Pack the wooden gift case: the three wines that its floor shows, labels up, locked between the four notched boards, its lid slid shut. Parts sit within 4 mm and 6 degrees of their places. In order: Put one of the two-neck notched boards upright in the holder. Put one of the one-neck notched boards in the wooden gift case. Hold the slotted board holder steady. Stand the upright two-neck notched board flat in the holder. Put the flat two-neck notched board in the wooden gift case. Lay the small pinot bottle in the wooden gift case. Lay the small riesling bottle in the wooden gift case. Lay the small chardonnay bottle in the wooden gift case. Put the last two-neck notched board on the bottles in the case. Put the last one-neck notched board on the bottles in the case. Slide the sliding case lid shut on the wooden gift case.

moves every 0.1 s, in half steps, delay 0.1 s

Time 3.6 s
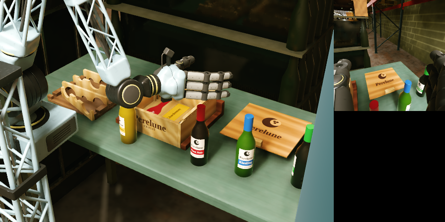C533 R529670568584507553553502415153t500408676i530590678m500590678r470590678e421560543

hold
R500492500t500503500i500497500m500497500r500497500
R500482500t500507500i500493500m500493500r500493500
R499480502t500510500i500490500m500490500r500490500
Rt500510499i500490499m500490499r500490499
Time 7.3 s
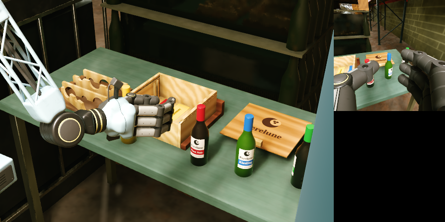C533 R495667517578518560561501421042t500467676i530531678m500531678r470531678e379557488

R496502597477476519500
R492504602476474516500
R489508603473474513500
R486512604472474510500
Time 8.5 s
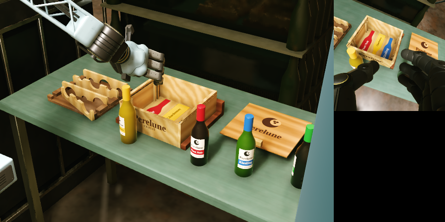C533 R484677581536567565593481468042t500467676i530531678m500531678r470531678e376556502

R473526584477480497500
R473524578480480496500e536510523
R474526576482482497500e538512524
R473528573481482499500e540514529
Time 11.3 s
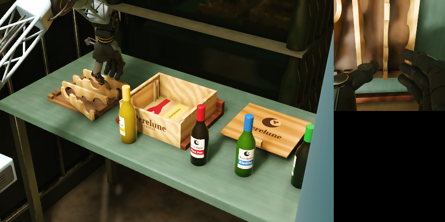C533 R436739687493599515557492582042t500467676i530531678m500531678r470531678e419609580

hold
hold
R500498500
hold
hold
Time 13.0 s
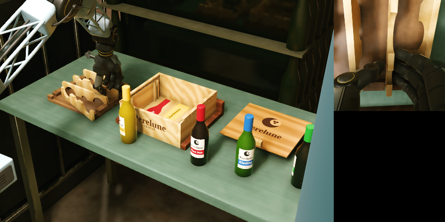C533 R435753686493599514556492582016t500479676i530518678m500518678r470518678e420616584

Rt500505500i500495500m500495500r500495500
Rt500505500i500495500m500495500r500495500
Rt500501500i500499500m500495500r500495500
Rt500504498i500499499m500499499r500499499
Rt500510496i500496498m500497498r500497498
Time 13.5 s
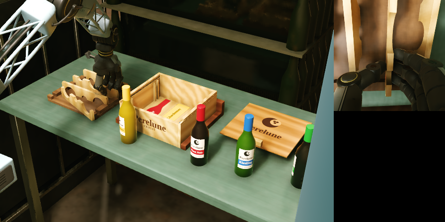C533 R435753686493599514556492582008t500482677i530514678m500514679r470514679e420616584

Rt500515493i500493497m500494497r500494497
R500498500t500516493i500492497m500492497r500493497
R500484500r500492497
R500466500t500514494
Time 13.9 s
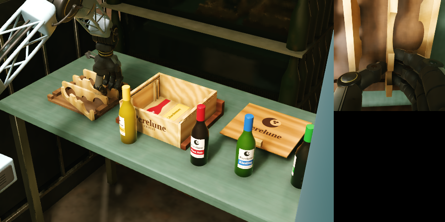C533 R435753686493599514556492582006t500485675i530514678m500514678r470514678e420616584

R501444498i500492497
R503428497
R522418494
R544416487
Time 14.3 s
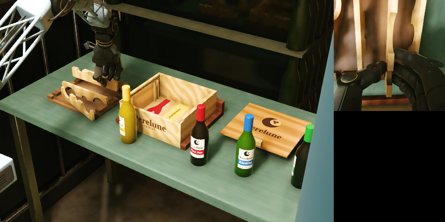C533 R435740686494599514556492582006t500484675i530514678m500514678r470513678e419610580

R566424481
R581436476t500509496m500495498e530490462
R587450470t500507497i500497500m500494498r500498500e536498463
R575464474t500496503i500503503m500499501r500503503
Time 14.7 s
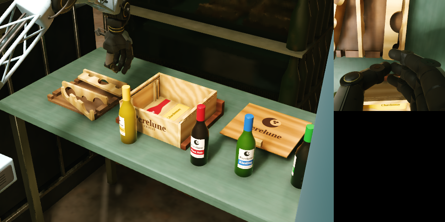C533 R450725681493599515556492582000t500493672i530507675m500511677r470506675e422605573

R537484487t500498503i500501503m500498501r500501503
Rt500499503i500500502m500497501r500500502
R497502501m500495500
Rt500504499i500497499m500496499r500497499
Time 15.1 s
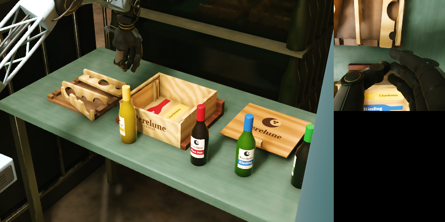C533 R457721679493599514556492582000t500490675i530508678m500511679r470507678e426605569

Rt500509496i500495498m500493497r500495498
R484506496498504499500t500505497i500499499m500497498r500499499
R465514490496508499500t500492500i500511501m500507499r500511501
R438524482495512496500t500482501i500515501m500513500r500515501
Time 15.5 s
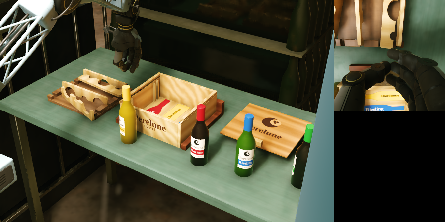C533 R456722678494599514558493581000t500492675i530505677m500511679r470504677e425604569

R419532476493516495500t500484501i500521501m500510499r500521501
R406538471493516495500t500484501i500516501m500513500r500516501
R402540470493514495500t500490500m500508500
R400540469495514496500i500504500
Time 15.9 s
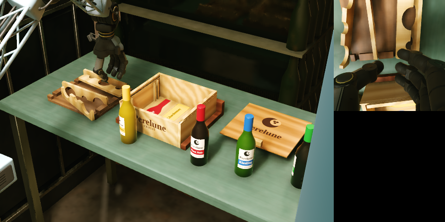C533 R438730673498599510566494575027t500474676i530526678m500524678r470526678e415598571

R400540471495516496500
R403538472493516495500
R408538472493514497500
R423532476494512498500
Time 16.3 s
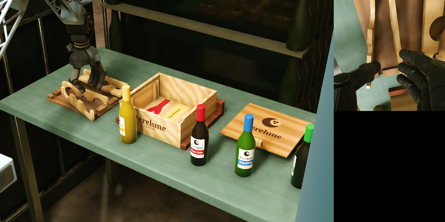C533 R417738666503600506574494567035t500470676i530528678m500528678r470528678e401592575

R443524482497510497500
R467514491
Re499502502
R501500498
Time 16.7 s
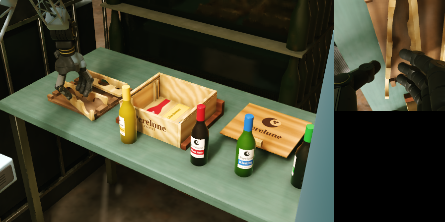C533 R406743663505600504578494563035t500470676i530528678m500528678r470528678e392591579

hold
hold
hold
R502500501
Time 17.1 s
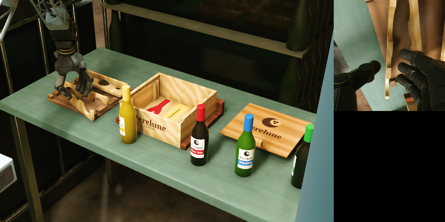C533 R406743663505600504578494563035t500470676i530528678m500528678r470528678e393591578

hold
hold
hold
R500516500i500499500m500499500r500498500
R499532502498502499500t500504500i500496500m500495500r500495500
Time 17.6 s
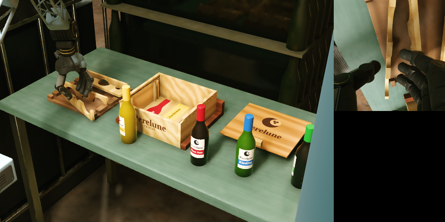C533 R407743663505600504578494563035t500470676i530528678m500528678r470528678e393591579

R499544502t500505500i500495500r500494500
R499544502500500500500i500495500m500495500r500494500
R501536498t500505500i500495500m500495500r500494500
R503522499t500505500i500495500m500495500r500494500
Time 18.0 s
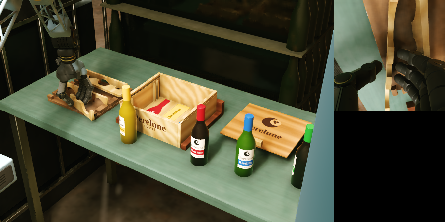C533 R406751663505600503578495562027t500474676i530523678m500523678r470523679e394596583

R500510500i500495500m500495500r500494500
Rt500504500i500495500m500495500r500494499
Rt500504500i500495500m500495500r500494499
Rt500504500i500495500m500495500r500494500
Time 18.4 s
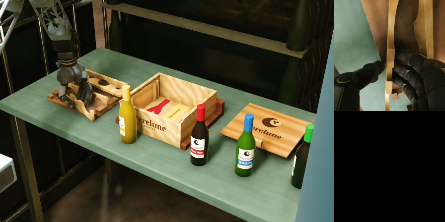C533 R407754663505600503578494562015t500479676i530517678m500517678r470515678e394597585

Rt500504500i500495500m500494500r500495500
Rt500501500i500495500m500494500r500495500
Rt500499500i500499500m500494500r500500499
Rt500504499i500498499m500498499r500498499
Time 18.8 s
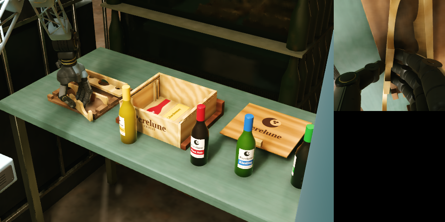C533 R407754663505600503578494562009t500480676i530513679m500512679r470511679e394597585

Rt500511496i500496498m500497498r500496498
R500498500t500517493i500493497m500495497r500492497
R500484500t500516493i500493497m500493497
R500464500i500492497r500491497
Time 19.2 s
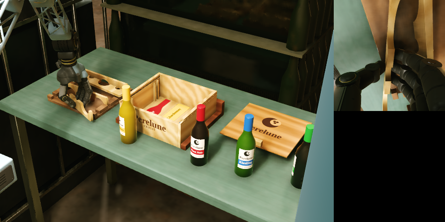C533 R406754663505600503578494562007t500482675i530512678m500512678r470511678e394597585

R501440498
R503422497m500492496
R520410493500496500500
R540408486500492500500e518460443
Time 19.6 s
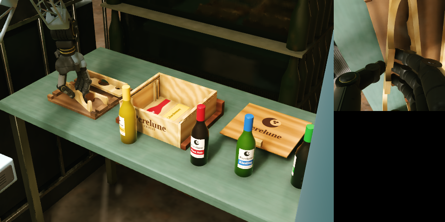C533 R407743663505600503578494562006t500482675i530512678m500511678r470510678e392591579

R565416478499490502500
R581430474497488501500
R592448474498488499500
R596460474500490500500
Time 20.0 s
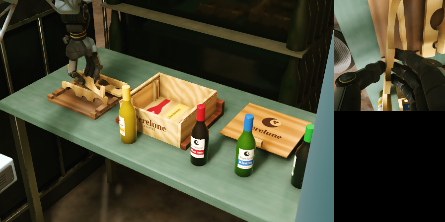C533 R422723658504600503572494569006t500482675i530512678m500511678r470510678e397583567

R603472468500490500500
R606482467500490500500
R606490467500490500500
R605498464500492500500
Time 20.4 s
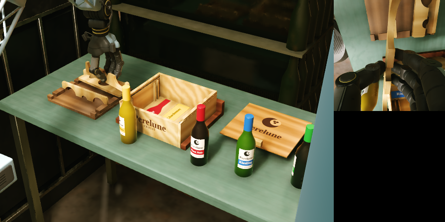C533 R444718652504600504567494574006t500482675i530512678m500511678r470510678e406583559

R604502460500492500500e552518473
R601506456500492500500e552518471
R600512454501492498500e550518472
R595518450501492498500
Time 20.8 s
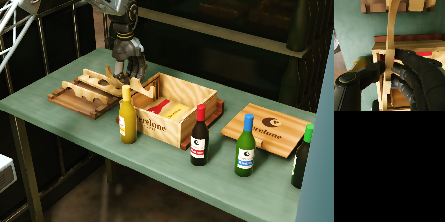C533 R466719643503600504562495578006t500482675i530512678m500511678r470510678e417586553

R589520445501492498500
R579522441500492500500
R561518449500494500500m500493497r500490496
R541512462501496498500
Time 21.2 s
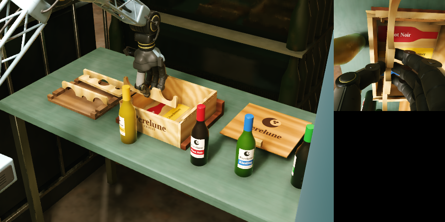C533 R485723631503600505557494582006t500482675i530512678m500511678r470510678e427590547

R516506481
hold
R500500500498500499500
hold
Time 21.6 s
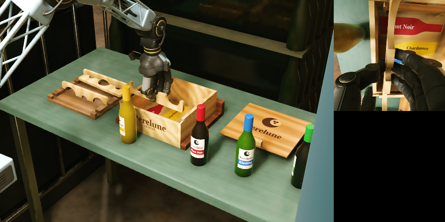C533 R488724627504600505556494583006t500482675i530512678m500511678r470510678e429591545

hold
R499510502503494497500t500514495i500493497r500491496
R501524503504490495500t500512496m500494498r500492497
R501544503499494497500t500511496i500494498m500495498
